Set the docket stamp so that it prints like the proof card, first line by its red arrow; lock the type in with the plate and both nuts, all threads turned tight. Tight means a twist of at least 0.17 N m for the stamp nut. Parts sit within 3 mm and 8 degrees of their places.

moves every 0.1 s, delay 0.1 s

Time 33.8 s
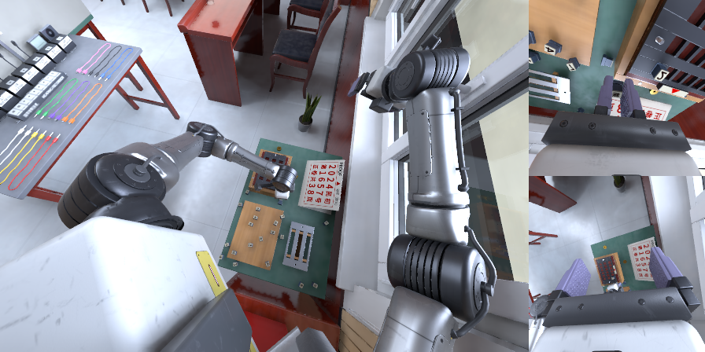C569 R571596340505582557591519464094e566583236 L517697303501600500521500598016e443634334 E557568

L486493522500554500500
L486492521500554500500
L485492521500554500500e492472518
L486494521500553500500
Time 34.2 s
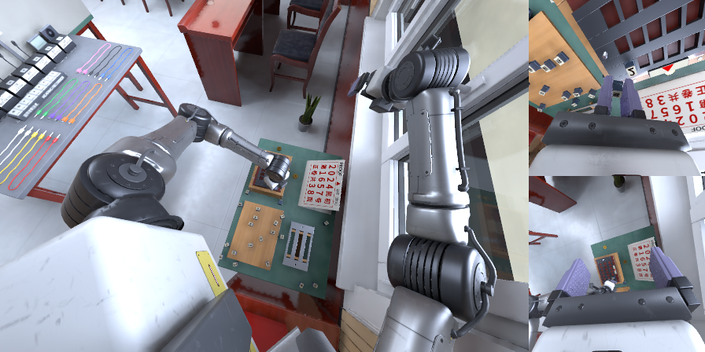C569 R571596340505582557591519464094e566583236 L511694312501600500583500555016e439623342 E557568

L487498520500549500500
L489503517500543500500
L492509512501530500500
L496514507501518500500
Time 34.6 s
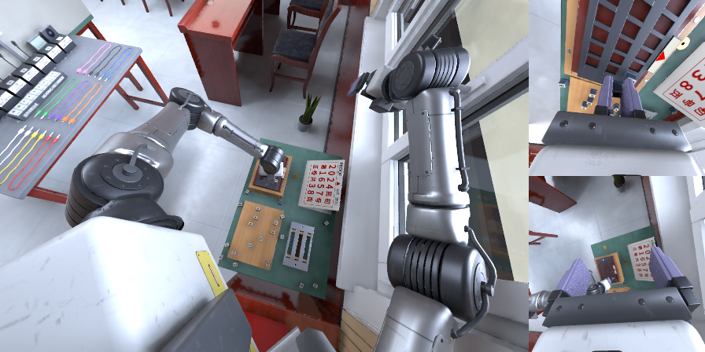C569 R571596340505582557591519464094e566583236 L505693320500600499599500489016e435614347 E557568

L498513502500508500500
L499509500
L500504500
hold
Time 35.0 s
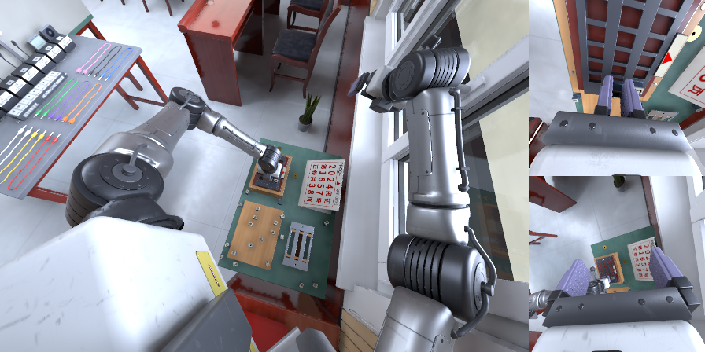C569 R571596340505582557591519464094e566583236 L504698322500600500596500473016e436614347 E557568

hold
hold
hold
L500501500497500499500
L501502499492500497500
